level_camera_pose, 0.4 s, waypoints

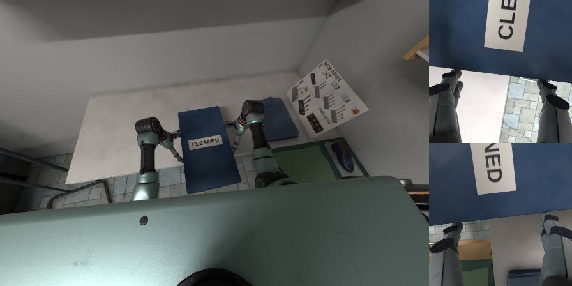R 93 694 384, -29 96 -6, -14 2 99, 126, tips 0 -75 145, 12 74 147, -12 74 147. L -190 695 322, 29 96 6, 28 -3 -96, 126, tips 0 74 146, 12 -74 147, -12 -74 147. Base. Head -6 63. Camera 835, 0 89 45, 100 0 0
R523673346471596494486502599126t500500500i500500500m500500500 L453674331529596506528497404126t500500500i500500500m500500500 B500500500 E500500

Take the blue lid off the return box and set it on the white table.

Ri500500501 Li500501500 B519502500
